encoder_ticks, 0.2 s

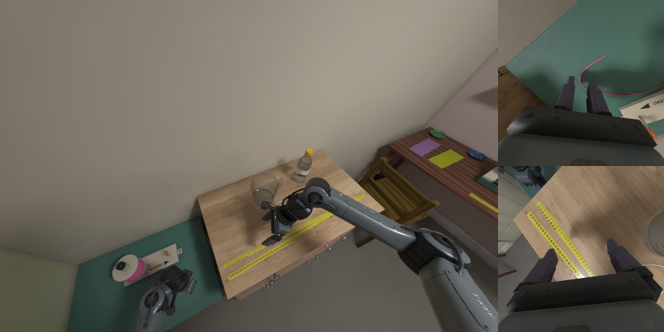R joints 52 43 -63 99 -72 -8 -121, 459 -120 290, 0 46 -89, 97 -22 -11, 94. L joints -8 8 -1 88 -36 -77 10, 354 245 44, 0 0 -100, 47 89 0, 26. Torso joints 649. Base. Camera 236 -13 978, 64 -11 -76, -16 -99 0
2639,2535,1331,3178,1225,1958,667,94,1953,2137,2033,3045,1644,1172,2156,26,649,0,0,2048

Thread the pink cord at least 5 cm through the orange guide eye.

2639,2535,1331,3179,1225,1958,667,94,1952,2140,2028,3046,1650,1174,2159,26,649,0,0,2048
